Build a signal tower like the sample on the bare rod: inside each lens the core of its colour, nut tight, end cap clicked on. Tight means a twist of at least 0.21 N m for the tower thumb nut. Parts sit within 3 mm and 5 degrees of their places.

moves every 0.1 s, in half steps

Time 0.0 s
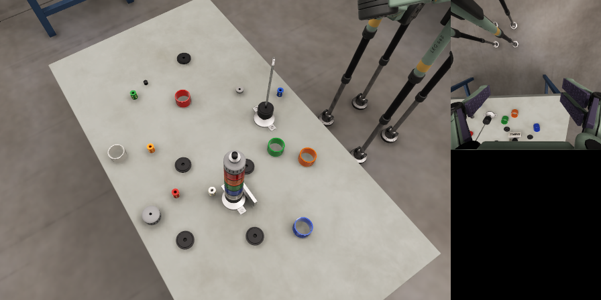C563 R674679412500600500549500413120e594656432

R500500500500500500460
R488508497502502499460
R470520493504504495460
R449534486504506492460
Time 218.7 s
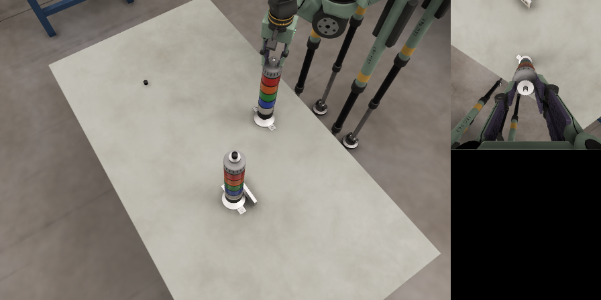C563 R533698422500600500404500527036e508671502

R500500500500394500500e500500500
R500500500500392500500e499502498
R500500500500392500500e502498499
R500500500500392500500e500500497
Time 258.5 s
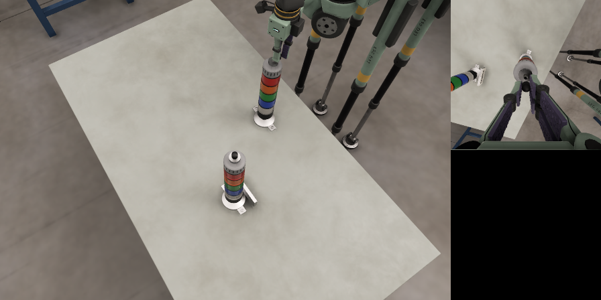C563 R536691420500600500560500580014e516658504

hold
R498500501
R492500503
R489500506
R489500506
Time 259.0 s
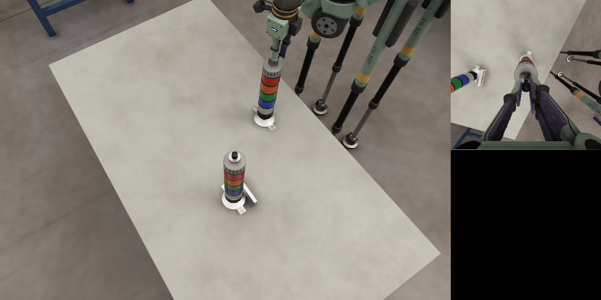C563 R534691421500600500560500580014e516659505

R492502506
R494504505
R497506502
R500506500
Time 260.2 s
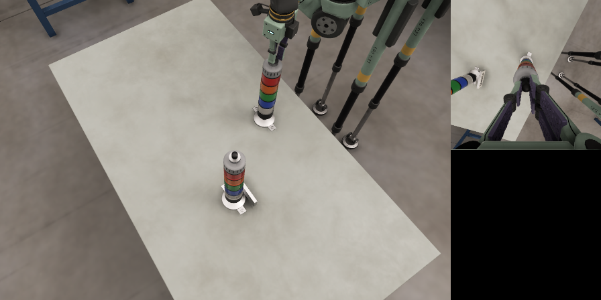C563 R533695422500600499560501580014e515661506

R500518500
R500500500
hold
hold
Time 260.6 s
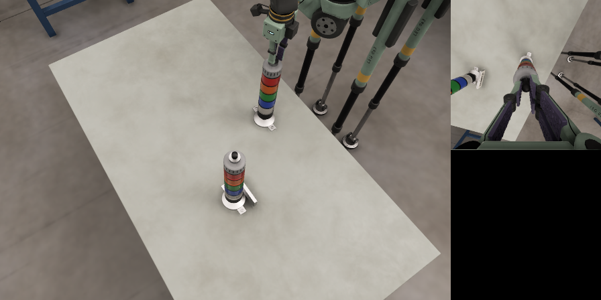C563 R533695422500600500560500580014e516661506

hold
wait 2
R500496500502498499500
hold
hold
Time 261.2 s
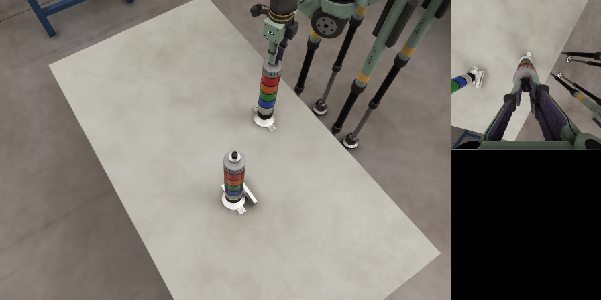C563 R533695422500600500559500581014e515661506

hold
R500494500
hold
hold
R500500500
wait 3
R500500500500500500520
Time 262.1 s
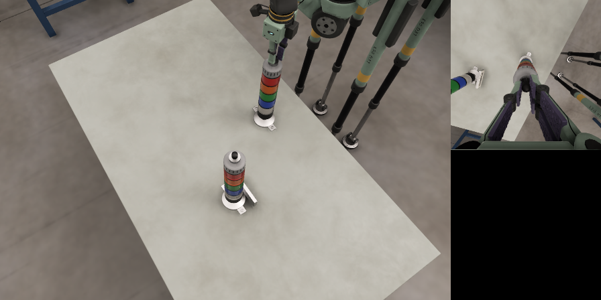C563 R533695422500600500559500581014e515661506

hold
hold
hold
hold
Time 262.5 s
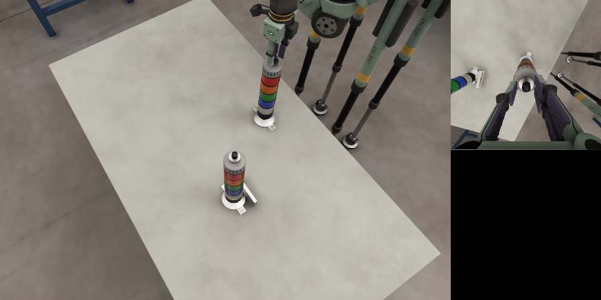C563 R533695422500600500559500581034e515661506

hold
R498496501500500500526
R495484504
R484474512
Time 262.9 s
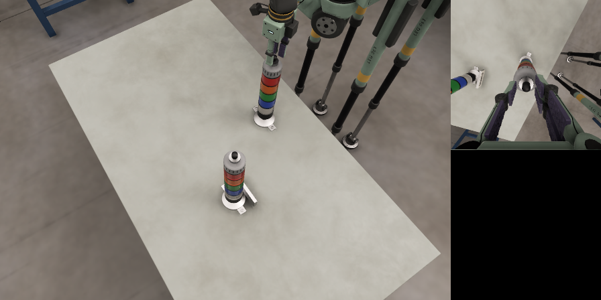C563 R532693422500600500559500581038e516660506

R462472529
R445478543
R437486549
R440492546e499530531
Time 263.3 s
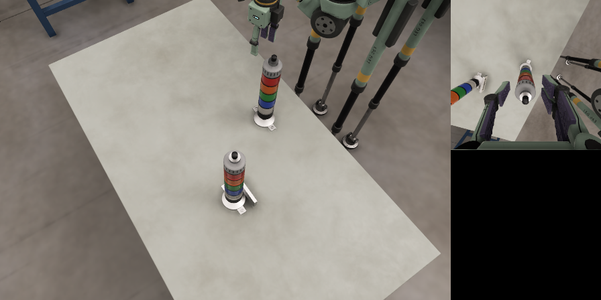C563 R522688430501600500559500581060e517664513

R451498538
R467500526503500500500
R479500516e510496513
R489500509e513490510
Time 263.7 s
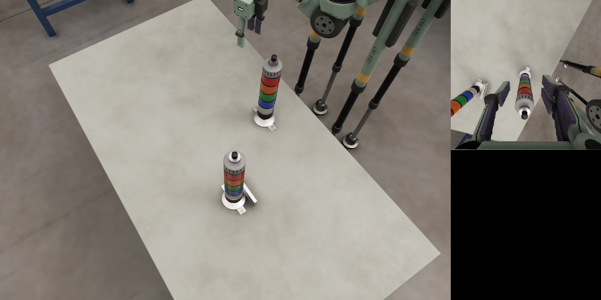C563 R514688437501600500559499581060e517667517

hold
hold
hold
hold
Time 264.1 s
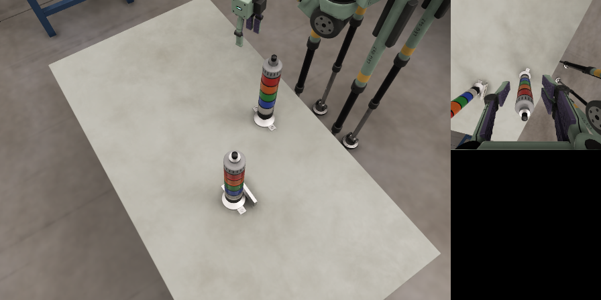C563 R513688437501600501559499581060e518666518

hold
hold
hold
hold
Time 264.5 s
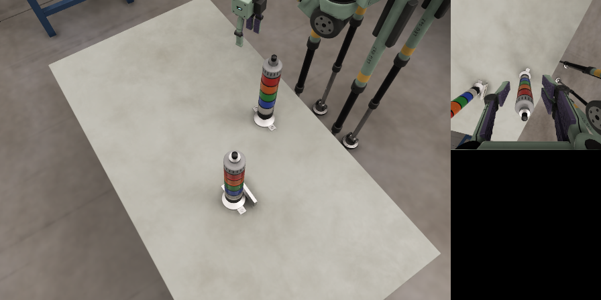C563 R513688437501600501559499581060e518666518

hold
hold
hold
hold
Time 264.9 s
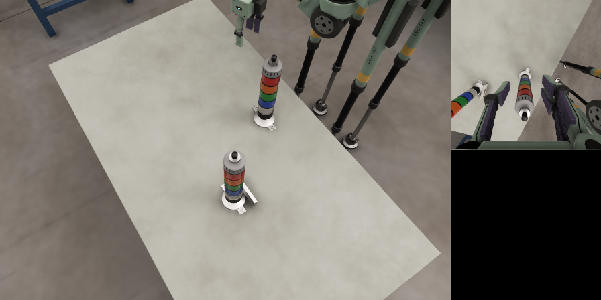C563 R513688437501600501559499581060e518666518

done
